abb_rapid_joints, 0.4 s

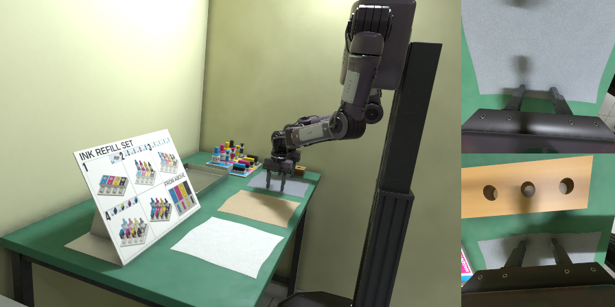R joints -19 8 4 91 -27 -70 -62, 322 -262 17, 0 0 -100, -100 4 0, 50. L joints 1 -4 -46 70 9 -73 124, 331 -51 17, 0 0 -100, -100 4 0, 51. Torso joints 946. Base. Camera 106 1344 499, 29 -93 -25, -94 -32 9
T_ROB_R: MoveAbsJ [-19.1,8.5,3.7,90.6,-27.3,-69.5,-62.4], vmax, fine, tool0;
T_ROB_R: g_MoveTo 50.2;
T_ROB_L: MoveAbsJ [0.7,-4.5,-45.5,69.8,9.4,-73.1,124.1], vmax, fine, tool0;
T_ROB_L: g_MoveTo 50.5;
Set_torso [945.6];
Set_base [0.0,0.0,0.0];

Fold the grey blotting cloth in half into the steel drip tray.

T_ROB_R: MoveAbsJ [-19.0,8.5,3.3,90.5,-27.0,-69.5,-62.3], vmax, fine, tool0;
T_ROB_L: MoveAbsJ [0.7,-4.5,-45.5,69.4,9.4,-72.9,124.1], vmax, fine, tool0;
Set_base [0.1,0.0,0.0];
